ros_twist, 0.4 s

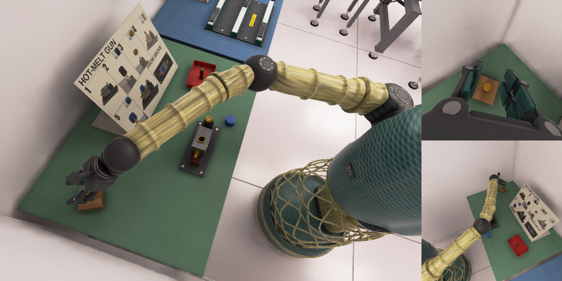R 1112 102 115, 66 21 -72, 30 -95 0, 47. Camera 808 286 825, -11 -46 -88, -99 1 12

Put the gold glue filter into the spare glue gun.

twist: {linear: {x: 0.001, y: -0.001, z: -0.066}, angular: {x: 0.00, y: 0.00, z: 0.00}}
gripper: {position: 0.036}
